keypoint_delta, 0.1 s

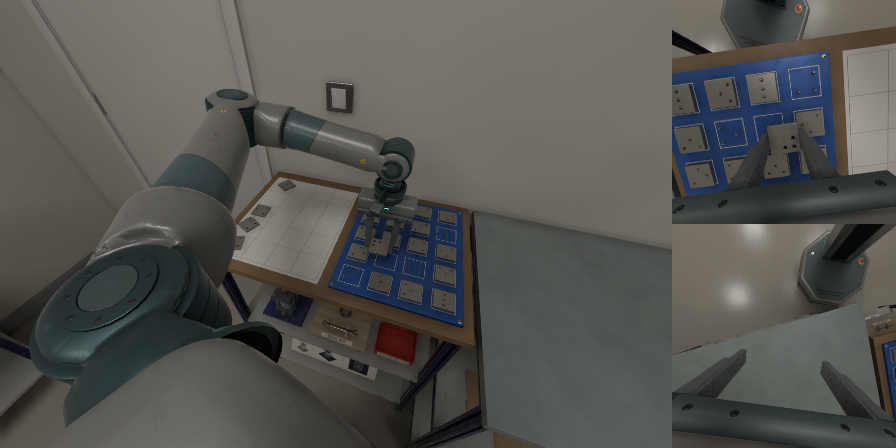R 569 328 16, 0 100 0, -72 0 69, 128. L 116 521 449, -1 100 0, -95 -1 32, 50. Base. Head 44 44. Camera 579, 0 70 71, 100 0 0

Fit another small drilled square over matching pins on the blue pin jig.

R500500500500500500500500500 L520508483511500497492499502 B500500500
